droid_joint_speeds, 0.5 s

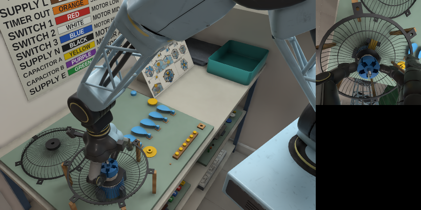R joints -79 39 -38 118 32 35 75, 461 405 132, 6 -6 -100, 55 -83 9, 52, tips 0 -38 164, 30 108 170, 0 37 164, -30 95 176. Torso joints 596. Base. Camera 0 584 763, 61 -49 -63, -61 -79 2

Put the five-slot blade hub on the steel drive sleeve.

[0.00, 0.00, 0.00, 0.00, 0.00, 0.01, 0.00, 0.66, 0.000, -0.031, 0.014, 0.000, 0.000, 0.000, 0.000, 0.045, 0.017, 0.000, 0.000, 0.000, 0.000, 0.000, 0.000, 0.000]
